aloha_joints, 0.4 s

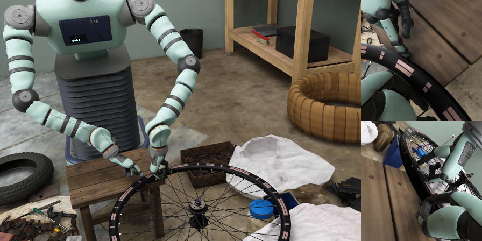R joints 69 19 -85 67 8 -33 72, 504 71 298, 6 7 -100, 66 74 9, 0, tips 28 65 79, 24 92 102, 5 34 54. L joints 68 41 -70 70 73 -67 -7, 543 209 311, -10 57 -82, -22 79 57, 4, tips 13 -27 104, 14 -51 103, 5 -37 58. Torso joints 6. Camera 1664 35 1116, -87 19 -45, 24 97 -6
[1.183, 0.707, -1.219, 1.229, 1.266, -1.162, -0.119, 0.05, 0.013, -0.027, 0.104, 0.014, -0.051, 0.103, 0.005, -0.037, 0.058, 1.200, 0.325, -1.491, 1.168, 0.139, -0.579, 1.264, 0.00, 0.028, 0.065, 0.079, 0.024, 0.092, 0.102, 0.005, 0.034, 0.054, 0.006]

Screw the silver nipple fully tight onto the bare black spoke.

[1.184, 0.704, -1.221, 1.233, 1.263, -1.168, -0.111, 0.10, 0.012, -0.027, 0.104, 0.012, -0.059, 0.105, 0.005, -0.037, 0.060, 1.203, 0.324, -1.492, 1.166, 0.146, -0.581, 1.263, 0.00, 0.028, 0.066, 0.079, 0.024, 0.095, 0.101, 0.005, 0.034, 0.055, 0.006]
